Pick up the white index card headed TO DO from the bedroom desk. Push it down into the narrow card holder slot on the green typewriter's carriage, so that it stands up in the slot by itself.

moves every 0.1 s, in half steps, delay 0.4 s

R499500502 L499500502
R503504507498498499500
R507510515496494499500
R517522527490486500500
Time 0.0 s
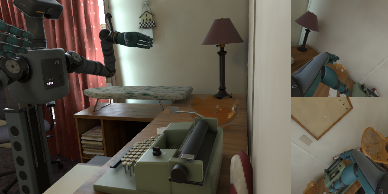C512 R430490398583533544542515410096t515488623i521606624m504606625r487607622l472604602e357534410 L493497539540537416409509460096t515512623i521394624m504394625r487393622l472396602e444535612

R531534542483480500500
R539544552480476498500
R541548556478472499500
R542550557478470499500
R542550557477472498500
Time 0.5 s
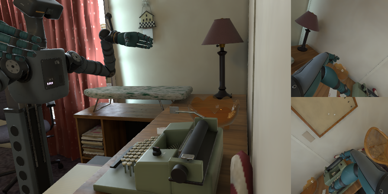C512 R433494402580536548548510413096t515488623i521606624m504606625r487607622l472604602e358536410 L493497539540537416409509460096t515512623i521394624m504394625r487393622l472396602e444535612

R542550557477472498500
R542548557478472499500
R542548557480472498500
R543548560478472496500
R543548560477472498500
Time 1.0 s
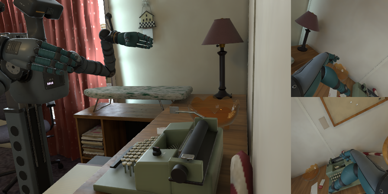C512 R445508418566547559569492428096t515488623i521606624m504606625r487607622l472604602e363546414 L494498539540537416409509460096t515512623i521394624m504394625r487393622l472396602e444534612

R542550557477472498500
R542550557478472499500
R542548557478472499500
R542548557477472498500
R542550557477472498500
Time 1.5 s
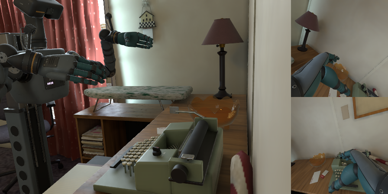C512 R457522434550559563585478453096t515488623i521606624m504606625r487607622l472604602e368551416 L494498539540537416409509460096t515512623i521394624m504394625r487393622l472396602e444534612

R544548559480472498500
R543548560480472498500
R541550559477474498500
R541550559477474498500
R542548557478472499500
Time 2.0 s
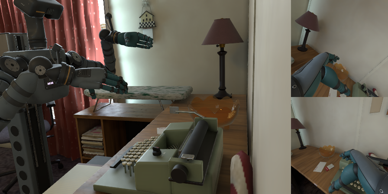C512 R469537450533572561594470484096t515488623i521606624m504606625r487607622l472604602e378554418 L494498539540537416409509460096t515512623i521394624m504394625r487393622l472396602e444534612

R542548557478472499500
R543550560478474496500
R541550559478474496500
R541548559477472498500
R541548559477472498500
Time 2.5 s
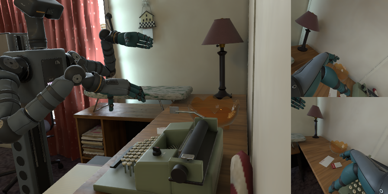C512 R480551467519584552594469516096t515488623i521606624m504606625r487607622l472604602e393555424 L494498539540537416409509460096t515512623i521394624m504394625r487393622l472396602e444534612

R540548558480474498500
R539546555480476498500
R530534544482480497500 L496498499
R518522530490486497500
R508512513496494499500
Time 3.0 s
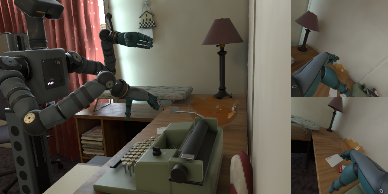C512 R492565483508593536585475547096t515488623i521606624m504606625r487607622l472604602e410554434 L494498539540537416409509460096t515512623i521394624m504394625r487393622l472396602e444534612

R500504503498498499500
hold
hold
hold
hold
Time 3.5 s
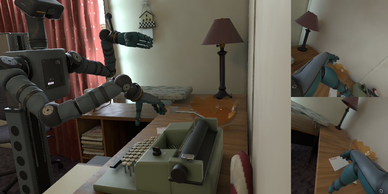C512 R498573492504596526577480561096t515488623i521606624m504606625r487607622l472604602e419551443 L494498539540537416409509460096t515512623i521394624m504394625r487393622l472396602e444534612

hold
R496498499
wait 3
Rt507504501i500503499m500501500
Rt537527501i501509496m500509499r500504499
Rt558557487i503525486m500522495r499513495l497504497
